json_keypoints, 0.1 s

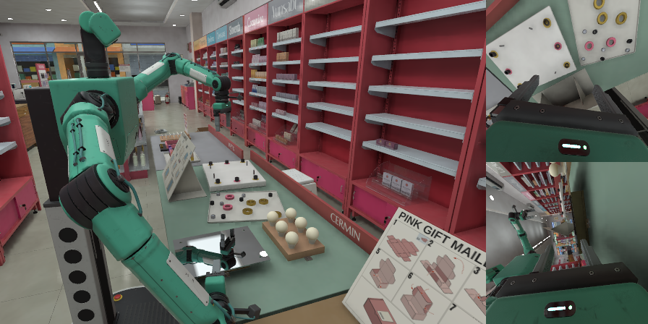R 414 -484 69, 12 99 -10, 2 -10 -99, 55. L 528 273 341, 1 0 -100, -54 -84 -1, 110. Base. Camera 371 -1176 618, 16 94 -30, 98 -18 -2
{"right": {"points": [399.6, -602.3, 80.0, 413.0, -480.0, 105.8, 414.6, -487.4, 31.3]}, "left": {"points": [527.5, 273.0, 461.1, 493.4, 218.5, 340.7, 563.1, 328.2, 341.5]}, "base": [0.0, 0.0, 0.000]}

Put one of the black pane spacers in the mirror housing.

{"right": {"points": [399.6, -602.1, 80.2, 413.0, -479.8, 105.9, 414.6, -487.3, 31.3]}, "left": {"points": [532.2, 258.6, 443.5, 503.2, 212.1, 323.2, 562.7, 305.8, 323.9]}, "base": [0.0, 0.1, 0.000]}
